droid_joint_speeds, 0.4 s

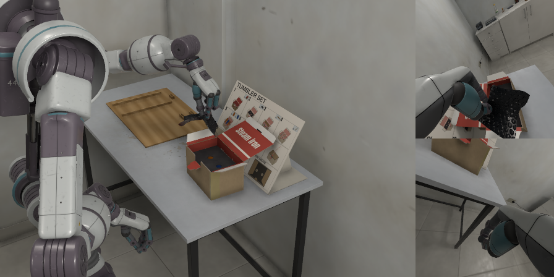R joints -21 45 -48 128 -37 -77 97, 170 -195 683, 1 -1 -100, 90 -43 1, 0, tips 19 55 149, 33 61 154, 5 63 154. L joints 52 34 -50 115 64 -75 -11, 552 -7 994, -1 0 -100, -31 95 0, 0, tips 25 -42 154, 25 -64 155, 9 -56 78. Torso joints 555. Base. Camera -301 -1492 1926, 43 74 -52, 86 -51 -1

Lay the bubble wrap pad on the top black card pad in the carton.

[0.00, 0.00, 0.00, 0.00, 0.00, 0.00, 0.00, 1.00, -0.008, -0.045, 0.018, 0.004, 0.031, 0.016, -0.001, 0.017, 0.008, 0.14, -0.25, -0.15, -0.24, 0.25, -0.07, -0.51, 1.00, 0.000, 0.000, 0.000, 0.000, 0.000, 0.000, 0.000, 0.000, 0.000, 0.000, 0.000, 0.000, 0.000]
